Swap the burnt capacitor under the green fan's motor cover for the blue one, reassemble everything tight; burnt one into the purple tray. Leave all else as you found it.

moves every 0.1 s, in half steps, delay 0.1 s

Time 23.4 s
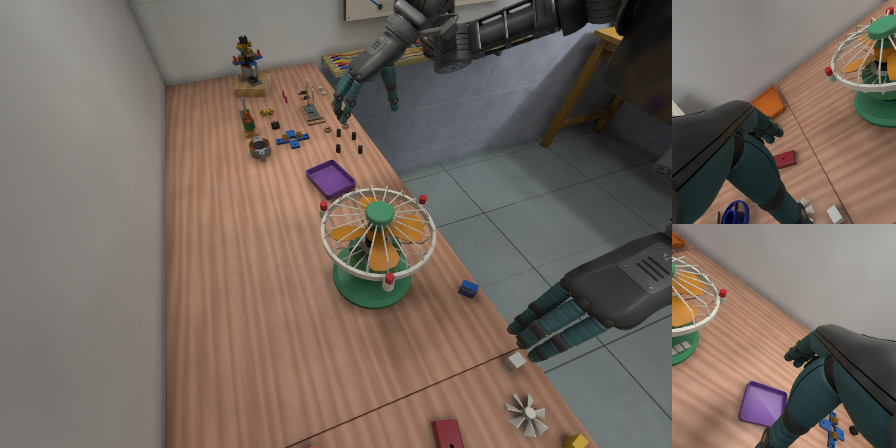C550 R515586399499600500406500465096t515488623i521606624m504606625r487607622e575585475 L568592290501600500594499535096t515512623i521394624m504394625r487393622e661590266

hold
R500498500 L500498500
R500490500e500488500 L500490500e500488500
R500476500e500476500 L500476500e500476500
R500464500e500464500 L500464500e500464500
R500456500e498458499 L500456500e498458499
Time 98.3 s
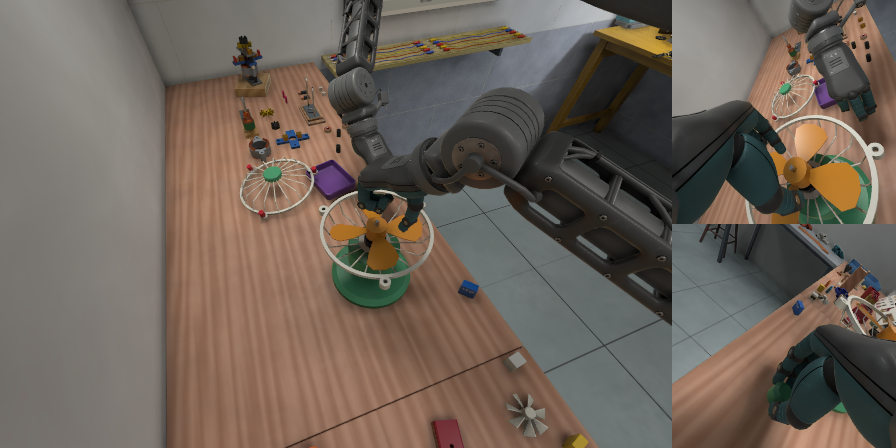C550 R523629380500600500551500414018t515529624i524562625m506562625r490543556e524534473 L520593333501600500575500434032t515486624i515421625m506456574r490460566e608564265

R499532502
R500518500t502517495i498492498m499492497
R500514500
R500510500
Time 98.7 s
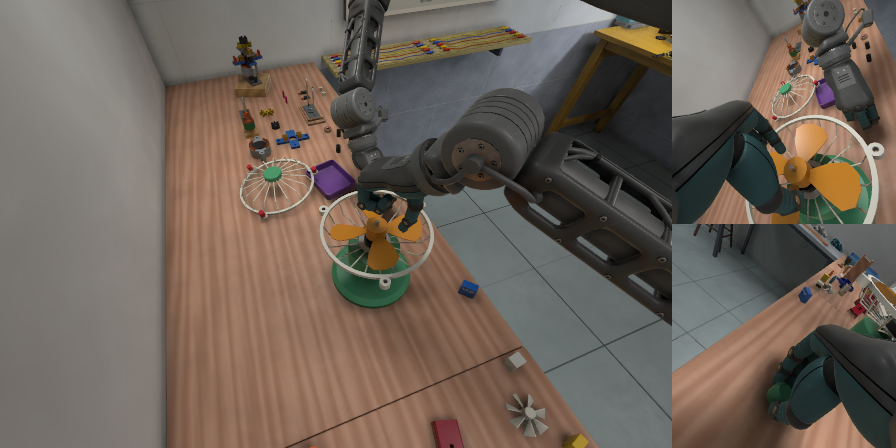C550 R523636381499600500550500414019t515529624i524562625m506562625r490543556e524536471 L520593333501600501576500434032t515486624i515421625m506456574r490460566e608564265

R500504500
hold
hold
Rt501512497i499494498m500494498 L491512509
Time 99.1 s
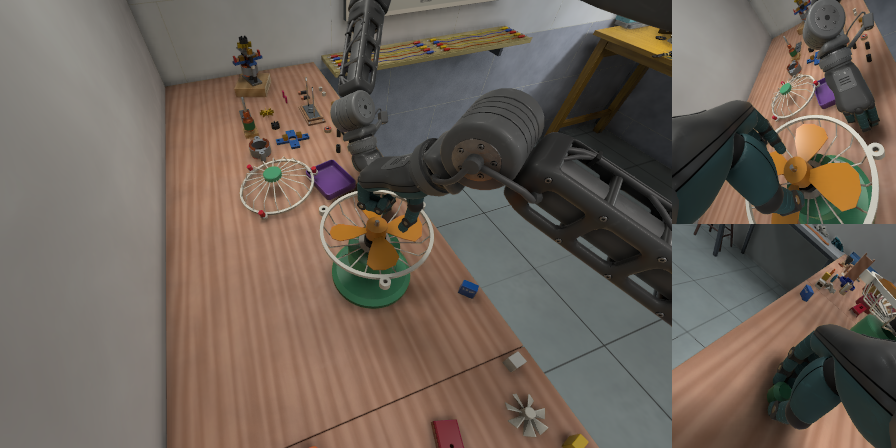C550 R523636381499600500550500414018t516529624i524562626m505562625r490543556e524536471 L520593333501600501576500434032t515486624i515421625m506456574r490460566e608564265

Rt500504499i500498499m500498499 L481524515
Rt500499500i500501500m500501500 L484528514
R500498500t500497500i500503500m500503500 L493528505
R501486498t500495500i500505500m500505500 L500530500
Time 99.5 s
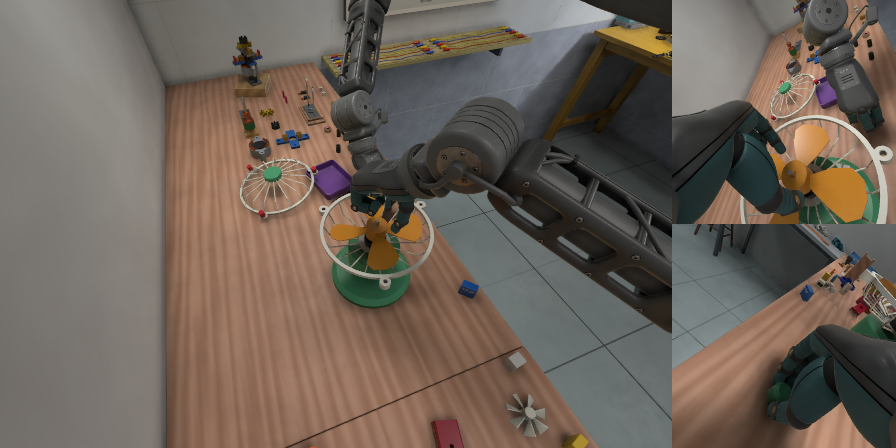C550 R523636381499600500550501414021t516527624i524563626m505563625r490543556e524536471 L517597335501600501576500434032t515486624i515421625m506456574r490460566e606565267

R500472500t500486500i500517500m500516500r500498504 L502528501
R496456500501502498500t499489500i500514500m500514500r500499505 L501518503
R491440495501504498500t499493500i500509500m501509500r500499505
R480418487503512495500r500499506 L499502497498500499500
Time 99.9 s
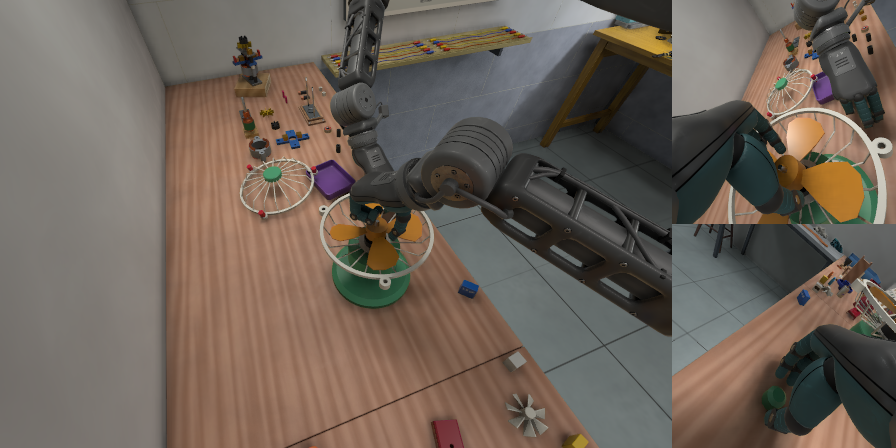C550 R523631381499600500550500413045t516517624i524577626m506576626r490541559e524534473 L517602335501600501576500434032t515486624i515421625m506456574r490460566e607566268

R465400480506520489500r500499505e483458511
R455388474506524485500t500501500r500499504
R449386472506528485500 L500498500
R439398466506534480500r500500501
